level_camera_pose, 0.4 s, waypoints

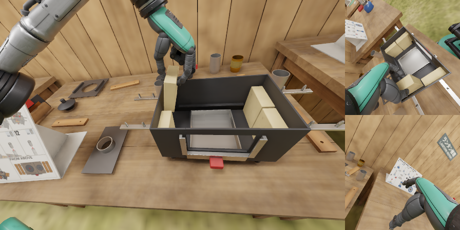R 514 76 48, 13 89 44, 28 -46 84, 96, tips 16 -13 123, 24 106 124, 6 106 126, -10 40 66, -21 39 59. L -27 167 291, -30 95 4, -95 -30 11, 24, tips 15 -28 124, 24 -67 125, 6 -67 125, -10 -43 56, -22 -42 51. Base. Head 20 23. Camera 390, -11 72 68, 99 15 0
R629519262513589544528454584096t500500500i500500500m500500500r500500500l500500500 L493542323470595504405470511024t500500500i500500500m500500500r500500500l500500500 B500500500 E500500

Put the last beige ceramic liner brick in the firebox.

Rt500500499 L493552323471596504405471511009t504464483i497520493m499519491r500501500
